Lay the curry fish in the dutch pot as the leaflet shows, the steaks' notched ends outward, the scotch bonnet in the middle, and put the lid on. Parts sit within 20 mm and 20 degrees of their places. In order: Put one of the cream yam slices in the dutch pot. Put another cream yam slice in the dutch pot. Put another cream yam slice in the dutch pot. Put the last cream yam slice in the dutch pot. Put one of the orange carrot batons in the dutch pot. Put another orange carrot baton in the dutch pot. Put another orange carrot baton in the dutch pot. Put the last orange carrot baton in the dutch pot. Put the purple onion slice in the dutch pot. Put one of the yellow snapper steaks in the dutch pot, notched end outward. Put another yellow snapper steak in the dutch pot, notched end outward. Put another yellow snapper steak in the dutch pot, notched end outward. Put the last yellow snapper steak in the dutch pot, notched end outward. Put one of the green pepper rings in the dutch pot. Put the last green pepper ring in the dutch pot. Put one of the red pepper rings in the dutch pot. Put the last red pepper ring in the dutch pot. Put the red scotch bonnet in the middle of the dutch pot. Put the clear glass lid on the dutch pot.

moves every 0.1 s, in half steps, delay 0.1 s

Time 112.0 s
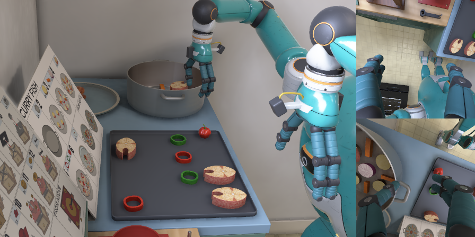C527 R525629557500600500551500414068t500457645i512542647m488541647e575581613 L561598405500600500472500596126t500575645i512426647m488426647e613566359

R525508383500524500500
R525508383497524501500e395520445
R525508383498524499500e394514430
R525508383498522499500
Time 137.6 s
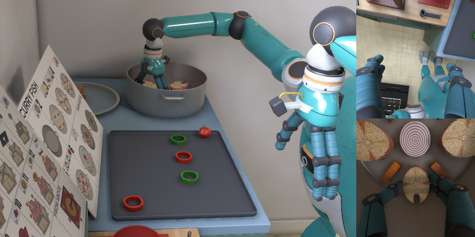C527 R487652585500600500581500441049t500467645i512532647m488534647e558591609 L561598405500600500472500596126t500575645i512426647m488426647e613566359

hold
Rt500502500i500498500m500497500
R500500500t500499500i500499500m500499500
R500498500t500498500i500502500m500502500
R500494500t500497500i500503500m500503500
R500478500t500497500i500504500m500504500
R499454497t500494500i500506500m500506500
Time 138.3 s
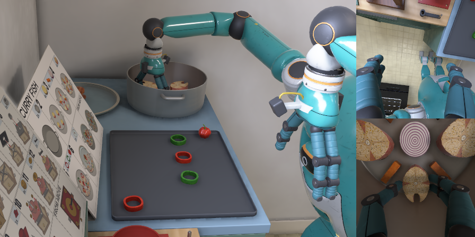C527 R487651585500600500581500441054t500464645i512535647m488536647e558591609 L561598405500600500472500596126t500575645i512426647m488426647e613566359

R502420488m500504500
R506398472i500504500
R515400448
R523416423e475490482
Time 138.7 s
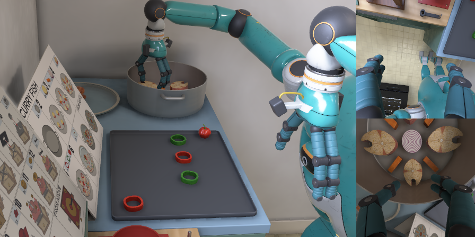C527 R489633581499600500581500441064t500459645i512540647m488540647e558589608 L561598405500600500472500596126t500575645i512426647m488426647e613566359

R530444404
R534468393
R535492385
R535504385
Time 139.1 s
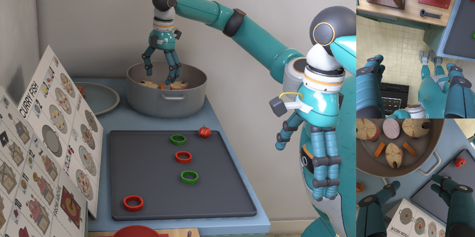C527 R496622560500600500581500441065t500459645i512540647m488540647e552588604 L561598405500600500472500596126t500575645i512426647m488426647e613566359

R536512383498498499500
R538518384
R537520386e446512450
R535518385e444510440
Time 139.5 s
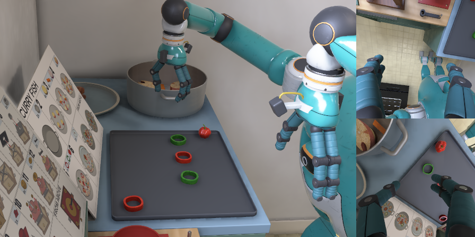C527 R504625535500600500581500442065t500459645i512540647m488540647e542591596 L561598405500600500472500596126t500575645i512426647m488426647e613566359

R536520383e443508431
R537522386500500500500e450496428
R536524388e454492423
R536528388499498502500e453504414
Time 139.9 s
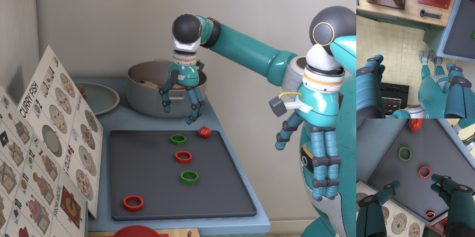C527 R513630510501600501581500442065t500459645i512540647m488540647e530592582 L561598405500600500472500596126t500575645i512426647m488426647e613565359

R536534389e457514409
R535544396e465516407
R525548422
R516546453
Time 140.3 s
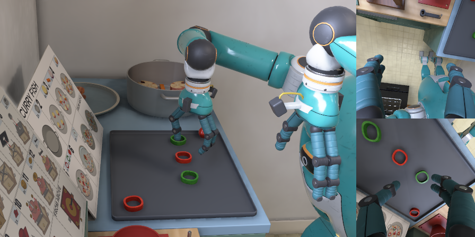C527 R521638487500600501582500443065t500459645i512540647m488540647e521594561 L561598405500600500472500596126t500575645i512426647m488426647e613566359

R509536478
R503522493
R501512498
hold
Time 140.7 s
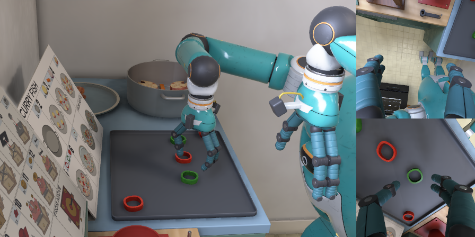C527 R522645482500600500582500442065t500459645i512540647m488540647e519598555 L561598405500600500472500596126t500575645i512426647m488426647e613565359

hold
hold
R497510501t500502500i500499500m500499500
R496520500t500506500i500496500m500496500
R496530499t500501500i500499500m500499500
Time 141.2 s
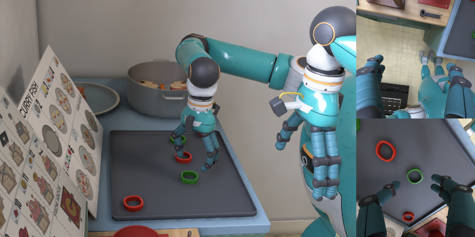C527 R522646482500600500582500442064t500459645i512540647m488540647e519599556 L561598405500600500472500596126t500575645i512426647m488426647e613565359

R496538499t500505500i500496500m500496500
R498538499t500500501i500499500m500499500
R500530500499500502500t500500501i500499500
R500522500t500499500
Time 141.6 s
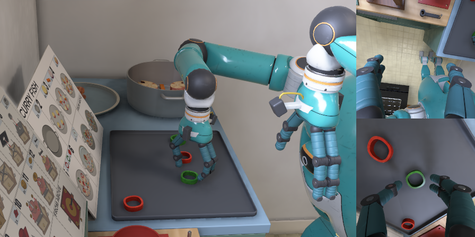C527 R521653482501600500582500442057t500463646i512537647m488537647e519603556 L561598405500600500472500596126t500575645i512426647m488426647e613565359

R500514500
R500508500
hold
hold
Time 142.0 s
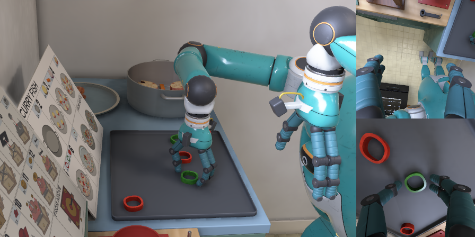C527 R521657482500600500582500442058t500462646i512537647m488537647e518604556 L561598405500600500472500596126t500575645i512426647m488426647e613565359

hold
Rt500508500i500491500m500491500
Rt500512500i500488500m500488500
Rt500508500i500492500m500492500
Rt500504499i500497499m500497499
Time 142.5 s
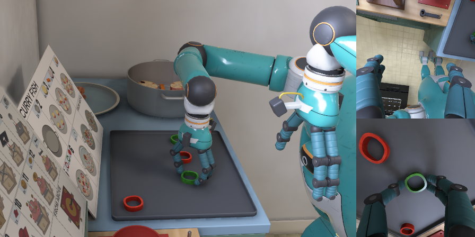C527 R521657482500600500582500442042t500470646i512529647m488529647e518605556 L561598405500600500472500596126t500575645i512426647m488426647e613565359

Rt500503499i500499499m500498499
Rt500505499i500497499m500496499
hold
hold
R499478502
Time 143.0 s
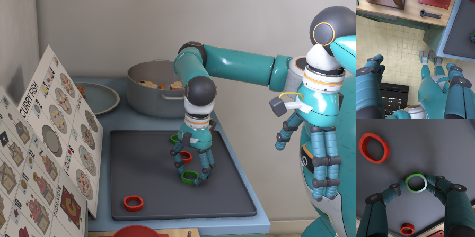C527 R521657482500600500582500442040t500471645i512528646m488529647e518605556 L561598405500600500472500596126t500575645i512426647m488426647e613565359

R498454510
R497436542
R497432576
R494442600501502498500e536462591
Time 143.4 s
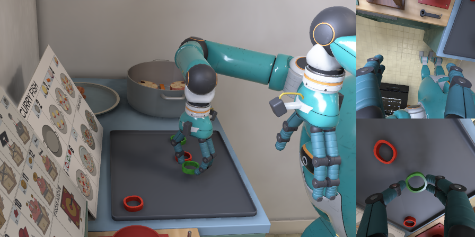C527 R521648486500600500582500442040t500471646i512528646m488529647e520600560 L561598405500600500472500596126t500575645i512426647m488426647e613565359

R493458609e545470601
R492466612e557478603
R492470617e569478601
R492474617e578478598
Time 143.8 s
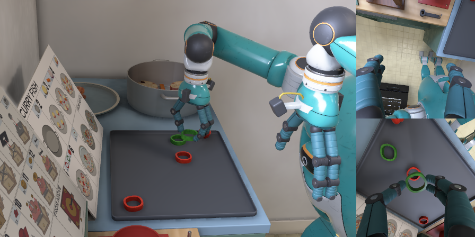C527 R519638509500600500581500442040t500471646i512528646m488529647e530594581 L561598405500600500472500596126t500575645i512426647m488426647e613566359

R493476619501502498500e586476588
R494476617
R494478617
R492478617
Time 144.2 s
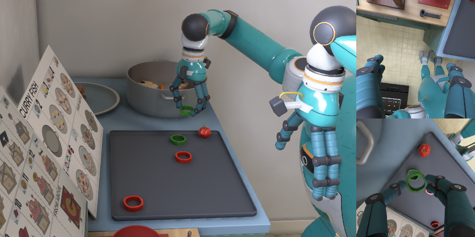C527 R517632535500600499581500441040t500471646i512528646m488529647e548588601 L561598405500600500472500596126t500575645i512426647m488426647e614565359

R492476617501500498500
R494476617
R494478617
R493478619503502499500e564488518
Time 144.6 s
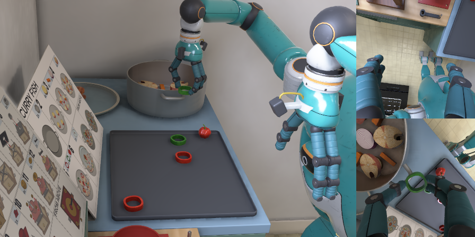C527 R515627560500600499581499441040t500471646i512528646m488529647e568582611 L561598405500600500472500596126t500575645i512426647m488426647e614565359

R494480617
R492484617
R493490619
R495502616500500500500
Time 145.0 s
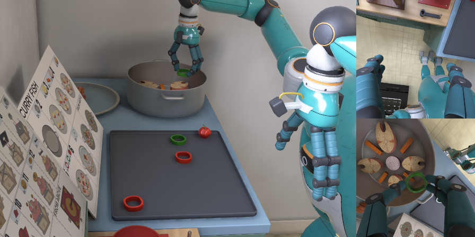C527 R513623586500600500580500441040t500471646i512528646m488529647e581580614 L561598405500600500472500596126t500575645i512426647m488426647e613566359

R494520613
R494548600
R496572584
R499578549
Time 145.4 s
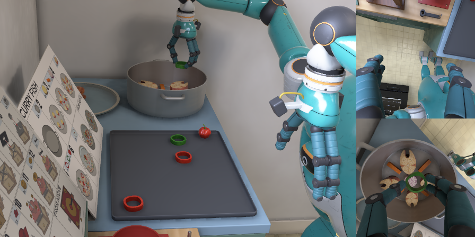C527 R512628610500600499580499440040t500471646i512528646m488529647e585579615 L561598405500600500472500596126t500575645i512426647m488426647e613566359

R500572522
R500554506e499508504
R500540500
R501526498
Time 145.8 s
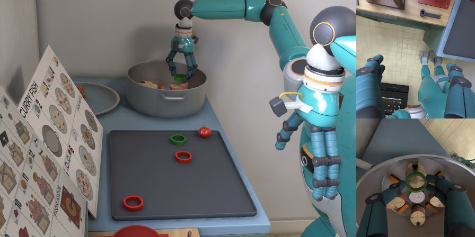C527 R511643618500600500580500440040t500471646i512528646m488529647e585579615 L561598405500600500472500596126t500575645i512426647m488426647e613565359

R502516501
R500506500
hold
hold
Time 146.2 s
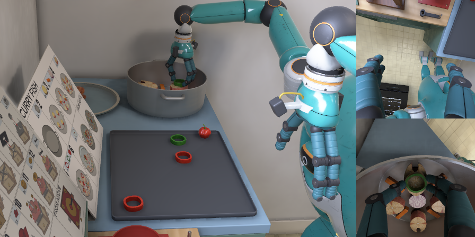C527 R511647618500600500580500440040t500471646i512528646m488529647e585580615 L561598405500600500472500596126t500575645i512426647m488426647e613565359

hold
Rt500502500i500499500m500498500
R500498500t500501500i500499500m500499500
R500496500t500499500i500502500m500502500
R500492500t500497500i500503500m500503500
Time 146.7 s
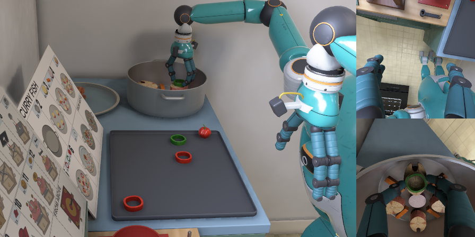C527 R511646617500600500580500440041t500471646i512529646m488530647e585580615 L561598405500600500472500596126t500575645i512426647m488426647e613565359

R500478500t500496500i500504500m500504500
R500460494t500492500i500507500m500507500
R499440468m500505500
R496428437
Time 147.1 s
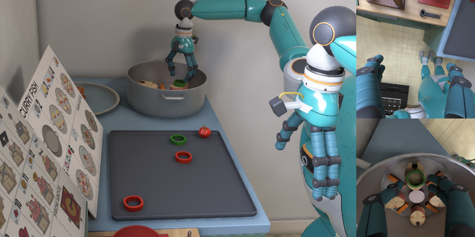C527 R511640616500600500580500440053t500465646i512534646m488535647e586579615 L561598405500600500472500596126t500575645i512426647m488426647e613565359

R498442409
R499462390
R499480384
R496488381
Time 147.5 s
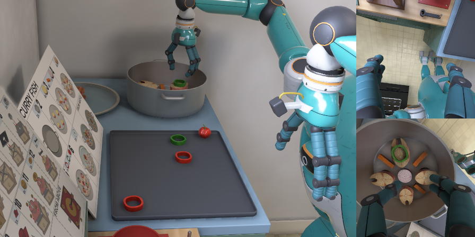C527 R512629596500600500580501440058t500462646i512536646m488537647e584579615 L561598405500600500472500596126t500575645i512426647m488426647e613565359

R498494382
R499500380500498500500
R499502380
R499504380
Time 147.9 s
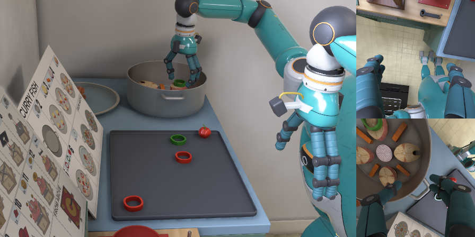C527 R512628569500600501581501441058t500462646i512537646m488537647e573581613 L561598405500600500472500596126t500575645i512426647m488426647e613565359

R498510382
R499518384
R498532386500498500500e417524454
R499546395499498502500
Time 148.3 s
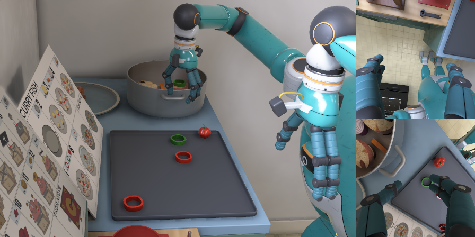C527 R512631544501600501581500441058t500462646i512537646m488537647e554587605 L561598405500600500472500596126t500575645i512426647m488426647e613565359

R501556423
R501558458
R501546481
R500530494
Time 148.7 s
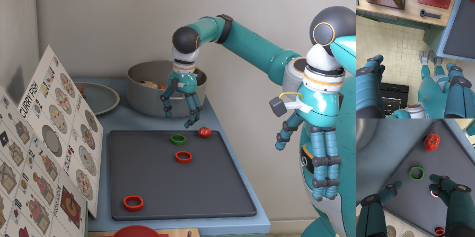C527 R512642529500600501581500442058t500462646i512537646m488537647e542592597 L561598405500600500472500596126t500575645i512426647m488426647e613566359

R500514500
hold
hold
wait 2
R504520501
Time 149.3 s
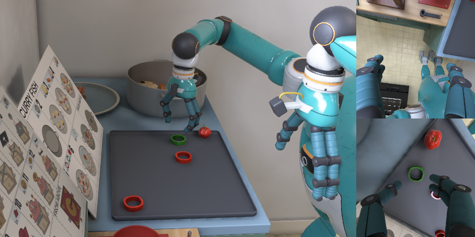C527 R512645529500600500581500442058t500462646i512537646m488537647e542593597 L561598405500600500472500596126t500575645i512426647m488426647e613566359

R505540504500498500500
R503546503
R502542501
R503532499
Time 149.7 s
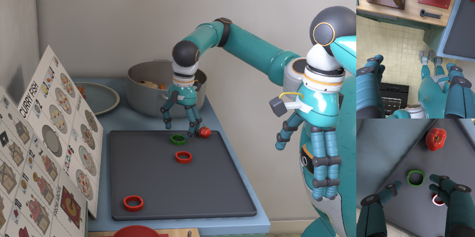C527 R513652530500600500582500442058t500462646i512537646m488537647e542595598 L561598405500600500472500596126t500575645i512426647m488426647e613566359

R500522500
R500512500
hold
R500500500
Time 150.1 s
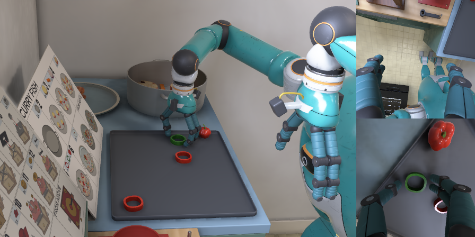C527 R513657530500600500582500442058t500462646i512537646m488537647e542597598 L561598405500600500472500596126t500575645i512426647m488426647e613566359

hold
Rt500504500i500496500m500496500
Rt500512500i500488500m500488500
Rt500509500i500492500m500492500
Rt500504499i500497500m500497499
Rt500503499i500498500m500498500
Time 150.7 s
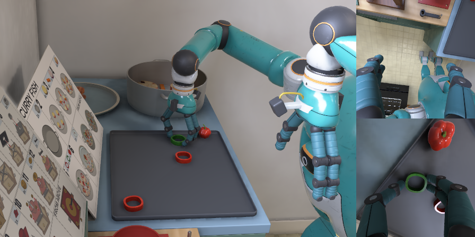C527 R513657530500600500582500442042t500470646i512529647m488529647e542597598 L561598405500600500472500596126t500575645i512426647m488426647e613566359

Rt500505499i500496500m500496500
Rt500504499
Rm500496499
Ri500497499
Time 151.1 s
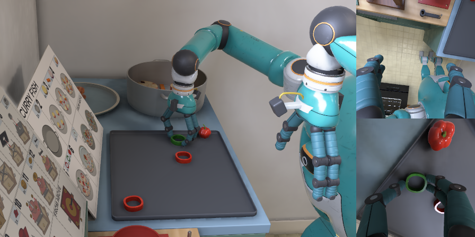C527 R513657530500600500582500442041t500471645i512529647m488529647e542597598 L561598405500600500472500596126t500575645i512426647m488426647e613566359

hold
hold
R500478500
R499452504
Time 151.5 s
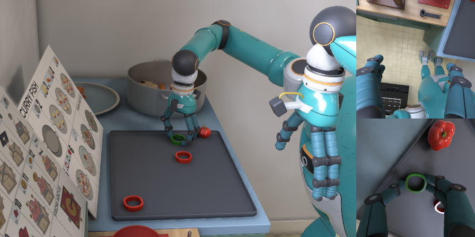C527 R513657530500600500582500442041t500470645i512528647m488528647e542597598 L561598405500600500472500596126t500575645i512426647m488426647e613566359

R492422514
R487404529500502500500
R476406551
R469424572
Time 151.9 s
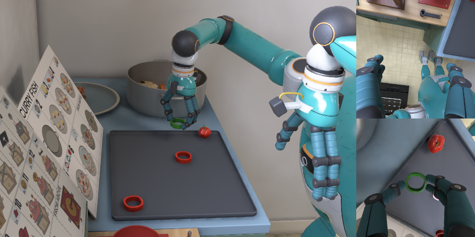C527 R511642533500600500581500442041t500470645i512528647m488528647e544592599 L561598405500600500472500596126t500575645i512426647m488426647e613566359

R460444588
R456458599500502500500
R455474603
R454484604500502500500
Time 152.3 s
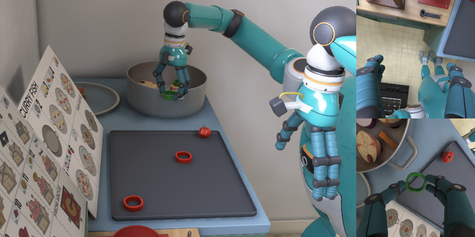C527 R503628551500600500581500441041t500470645i512528647m488528647e552588604 L561598405500600500472500596126t500575645i512426647m488426647e613566359

R454496604
R455510603503502499500
R458536593
R466560579
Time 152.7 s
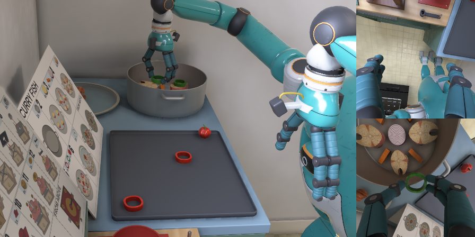C527 R493627573500600499580499440041t500470645i512528647m488528647e556588607 L561598405500600500472500596126t500575645i512426647m488426647e613566359

R478570552
R489568524
R498554506
R500540500499500502500
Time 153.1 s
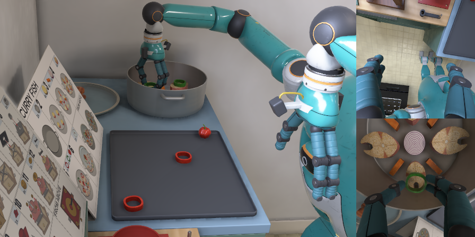C527 R487641585500600500580500440041t500470645i512528647m488528647e557590608 L561598405500600500472500596126t500575645i512426647m488426647e613566359

R500526500
R500514500
R500506500
hold
